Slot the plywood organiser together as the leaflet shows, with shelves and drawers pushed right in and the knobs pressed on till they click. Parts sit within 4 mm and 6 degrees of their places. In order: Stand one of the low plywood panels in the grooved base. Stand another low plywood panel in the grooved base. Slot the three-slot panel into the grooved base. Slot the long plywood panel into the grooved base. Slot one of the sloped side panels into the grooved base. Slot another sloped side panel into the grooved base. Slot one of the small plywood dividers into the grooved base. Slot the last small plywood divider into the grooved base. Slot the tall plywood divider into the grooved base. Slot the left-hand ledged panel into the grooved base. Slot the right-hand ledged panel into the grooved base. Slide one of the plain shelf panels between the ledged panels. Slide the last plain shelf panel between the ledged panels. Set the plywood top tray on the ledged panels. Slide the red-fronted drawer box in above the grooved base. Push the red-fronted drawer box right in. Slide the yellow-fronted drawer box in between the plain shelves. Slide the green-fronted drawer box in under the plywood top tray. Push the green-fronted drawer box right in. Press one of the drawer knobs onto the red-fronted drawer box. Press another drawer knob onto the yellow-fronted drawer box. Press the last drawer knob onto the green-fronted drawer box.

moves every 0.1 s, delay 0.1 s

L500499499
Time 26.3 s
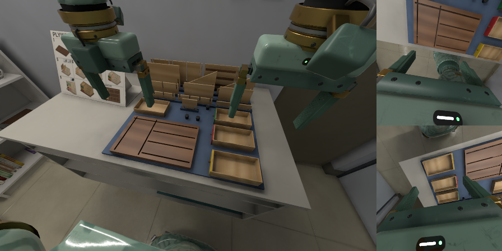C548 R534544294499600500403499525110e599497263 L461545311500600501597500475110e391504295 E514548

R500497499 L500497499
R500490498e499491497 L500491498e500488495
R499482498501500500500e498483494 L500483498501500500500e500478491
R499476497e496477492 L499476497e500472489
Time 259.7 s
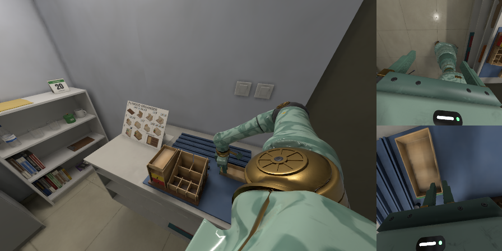C533 R553652366524597491460501408016e579548339 L391552242499600500563500578110e393502169 E449533

hold
R499507499
R499514498
R499518498
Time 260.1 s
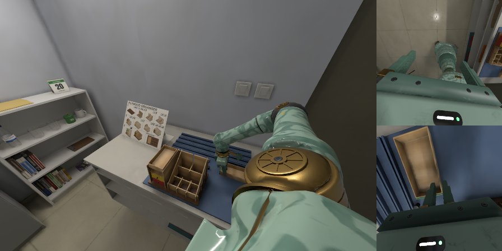C533 R553653366524597491460501408016e579548339 L391552242499600500563500578110e393502169 E449533

R499516499
R500510500
hold
hold
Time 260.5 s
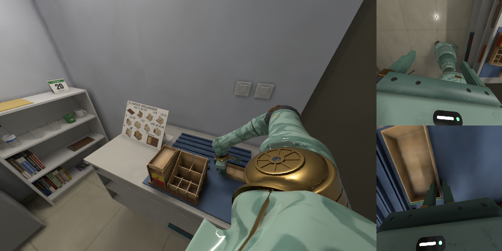C533 R553659365525597491460501408016e576551341 L391552242499600500563500578110e393502169 E449533

R500499500500499501484
hold
R500500500500500500500
hold
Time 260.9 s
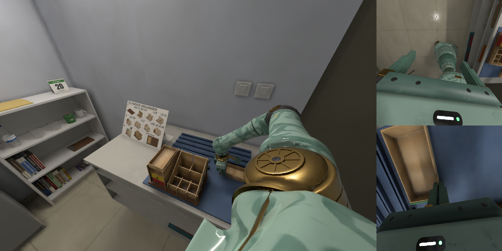C533 R552659365524597491461501408002e576551341 L391552242499600500563500578110e393502169 E449533

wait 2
R500492499
R498483496499498499500
R494474486497494498500
R490469474495490497500
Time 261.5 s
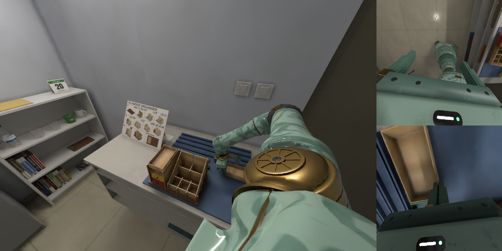C533 R552656365524597491461501408002e578549340 L391552242499600500563500578110e393502169 E449533

R486467465494486497500
R483468459493484497500
R480470456492483497500
R477473455491482498500
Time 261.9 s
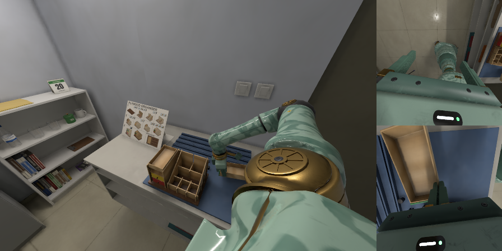C533 R546643352530595489479495402002e582545337 L391552242499600500563500578110e393502169 E449533

R474477455492482499500
R471480455493482500500
R468484457494483502500
R464487458495483503500
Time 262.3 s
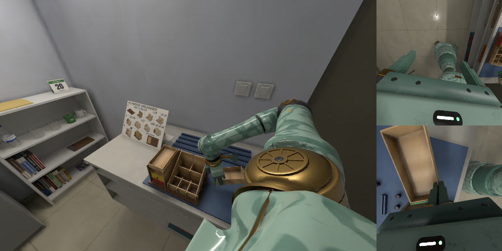C533 R537634336534593487501486401002e579546339 L391552242499600500563500578110e393502169 E449533

R460491462497483504500e463518519
R456494465498482504500
R453497470499482504500
R451500473500483505500
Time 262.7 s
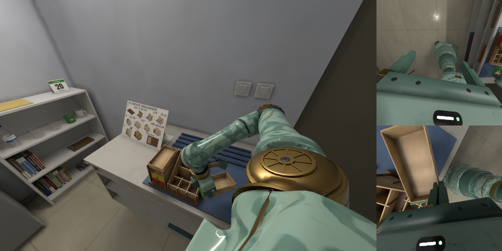C533 R518629318532594491530481406002e565554347 L391552242499600500563500578110e393502169 E449533

R449503478502483505500
R447504482503483505500
R445505486504483505500
R444506490505483505500
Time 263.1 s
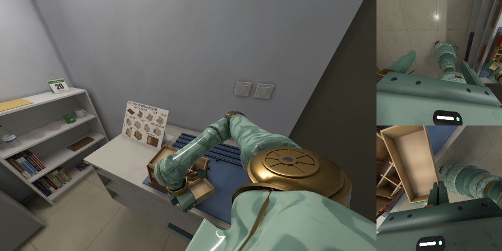C533 R497630309527596501553485417002e538562351 L391552242499600500563500578110e393502169 E449533

R444506494505483504500
R444506497505483503500
R443506500506483503500
R444506505506482503500e459510481
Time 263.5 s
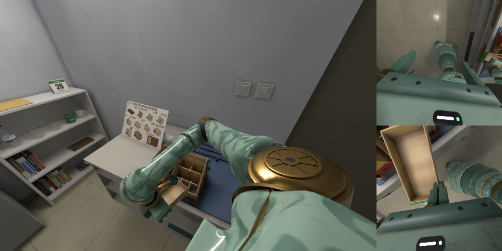C533 R473633305521597513573493432002e513567347 L391552242499600500563500578110e393502169 E449533

R451505511506483502500e471510484
R462504516505486501500
R480502519503491501500
R496501519
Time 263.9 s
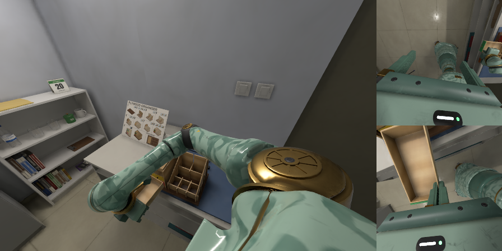C533 R454635308516596524586499449002e500570340 L391551242499600500563500578110e393502169 E449533

R502500513501499501500
R502500506
hold
hold
